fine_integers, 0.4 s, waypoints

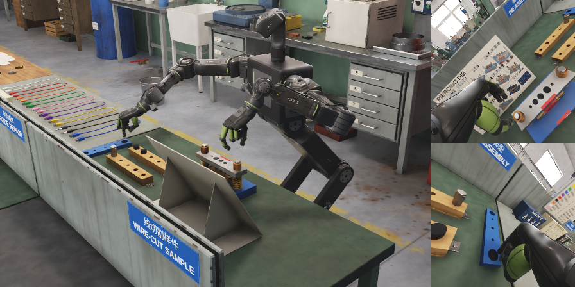R 662 -263 51, 27 -3 -96, 95 -14 28, 0, tips 21 44 80, 17 48 125, 6 44 74, -10 40 66, -23 38 60. L 441 391 210, 0 0 -100, -100 0 0, 42, tips 15 -18 125, 24 -75 126, 6 -76 125, -10 -40 66, -21 -39 60. Base. Camera 1195 1846 939, -39 -83 -41, -90 43 -3
66185,-26342,5087,22079,19132,2753,0,2091,4414,8039,1719,4778,12452,634,4387,7431,-1017,4040,6592,-2268,3827,5981,44074,39057,20970,22158,-22236,3,4227,1489,-1814,12457,2393,-7521,12559,605,-7561,12534,-997,-4004,6607,-2133,-3878,5963,0,0,0

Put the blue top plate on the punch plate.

66394,-26174,3253,22090,19125,2869,0,2085,4409,8034,1730,4739,12463,636,4387,7422,-1013,3999,6647,-2235,3811,6059,44086,39062,20963,22157,-22234,1,4261,1482,-1788,12457,2395,-7501,12556,600,-7609,12538,-1001,-4012,6596,-2103,-3885,5918,-6,12,1
